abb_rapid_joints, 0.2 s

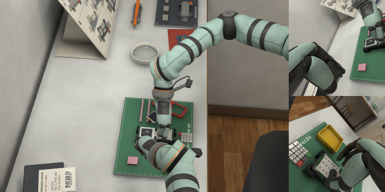R joints 71 49 -61 99 120 -72 -23, 469 -58 49, 0 0 -100, -15 99 0, 13, tips 14 22 90, 14 57 91, 5 37 62. L joints 96 74 -87 128 63 -45 71, 491 105 145, 16 -14 -98, -76 61 -21, 0, tips 18 -36 68, 15 -37 103, 5 -37 63. Torso joints 205. Base. Camera 343 795 1185, 14 -65 -75, -97 -23 1
T_ROB_R: MoveAbsJ [71.0,49.2,-61.1,98.9,119.9,-72.5,-23.1], vmax, fine, tool0;
T_ROB_R: g_MoveTo 12.9;
T_ROB_R: Set_thumb [14.0,21.5,90.0];
T_ROB_R: Set_index [14.2,57.4,91.3];
T_ROB_R: Set_middle [5.1,36.6,62.3];
T_ROB_L: MoveAbsJ [96.5,74.4,-87.5,127.6,63.4,-45.0,70.6], vmax, fine, tool0;
T_ROB_L: g_MoveTo 0.0;
T_ROB_L: Set_thumb [17.5,-36.5,67.6];
T_ROB_L: Set_index [15.4,-36.7,103.4];
T_ROB_L: Set_middle [5.0,-37.0,62.9];
Set_torso [205.1];
Set_base [0.0,0.0,0.0];

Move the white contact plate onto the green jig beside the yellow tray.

T_ROB_R: g_MoveTo 21.7;
T_ROB_R: Set_thumb [13.0,14.5,90.5];
T_ROB_R: Set_index [13.2,63.9,91.3];
T_ROB_R: Set_middle [5.1,36.9,61.9];
T_ROB_L: Set_thumb [17.6,-37.0,67.6];
T_ROB_L: Set_index [15.2,-38.1,103.5];
T_ROB_L: Set_middle [5.0,-37.0,62.8];
